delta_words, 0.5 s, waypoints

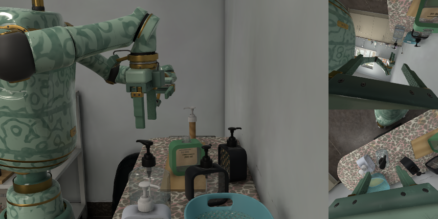R -49 230 925, 1 100 1, 29 -1 96, 70. L -57 257 1368, -26 17 -95, 96 -1 -27, 110. Base. Camera 1260, -1 22 98, 100 3 0

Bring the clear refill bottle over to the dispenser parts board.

R right 5 down 105 near 7 L right 0 B500500500
